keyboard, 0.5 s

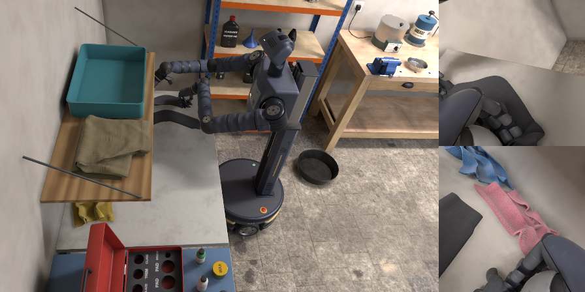R -251 1362 1571, -14 99 -10, -81 -17 -57, 0, tips 13 37 125, 17 50 125, 4 49 125, -13 47 122, -27 49 110. L -19 1390 1620, 0 100 0, 91 0 -42, 5, tips 15 -37 123, 21 -56 124, 4 -58 124, -13 -56 122, -27 -57 109. Base. Camera 2204, 10 73 68, 99 -13 0

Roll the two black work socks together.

L> a3 w2 x5 thumb 2 -18 -7 index -1 10 -3 middle 0 6 -1 ring 0 2 0 little 0 3 0
